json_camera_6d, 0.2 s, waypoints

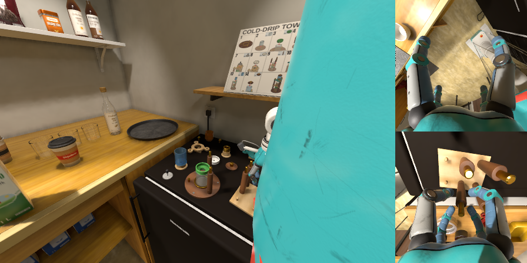R 219 166 443, 0 91 42, 98 -9 18, 40, tips 0 -27 123, 27 0 123, 0 26 123, -27 0 123. L -395 1 38, 0 91 42, 53 -36 77, 126, tips 0 73 123, 73 0 123, 0 -73 123, -73 0 123. Base. Head -58 25. Camera 445, 0 -91 -42
{"right": {"position": [0.219, 0.166, 0.443], "rotation": [-0.204, -0.412, 0.888, 0.979, -0.089, 0.184], "gripper": 0.040, "thumb": [0.000, -0.027, 0.123], "index": [0.027, 0.000, 0.123], "middle": [0.000, 0.026, 0.123], "ring": [-0.027, 0.000, 0.123]}, "left": {"position": [-0.395, 0.001, 0.038], "rotation": [-0.847, -0.224, 0.482, 0.532, -0.358, 0.767], "gripper": 0.126, "thumb": [0.000, 0.073, 0.123], "index": [0.073, 0.000, 0.123], "middle": [0.000, -0.073, 0.123], "ring": [-0.073, 0.000, 0.123]}, "base": [0.000, 0.000, 0.000], "head": [-1.010, 0.436]}

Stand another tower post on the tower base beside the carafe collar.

{"right": {"position": [0.220, 0.168, 0.444], "rotation": [-0.204, -0.413, 0.888, 0.979, -0.089, 0.184], "gripper": 0.040, "thumb": [0.000, -0.027, 0.123], "index": [0.027, 0.000, 0.123], "middle": [0.000, 0.026, 0.123], "ring": [-0.026, 0.000, 0.123]}, "left": {"position": [-0.395, 0.001, 0.038], "rotation": [-0.847, -0.224, 0.482, 0.532, -0.358, 0.767], "gripper": 0.126, "thumb": [0.000, 0.073, 0.123], "index": [0.073, 0.000, 0.123], "middle": [0.000, -0.073, 0.123], "ring": [-0.073, 0.000, 0.123]}, "base": [0.000, 0.000, 0.000], "head": [-1.009, 0.436]}
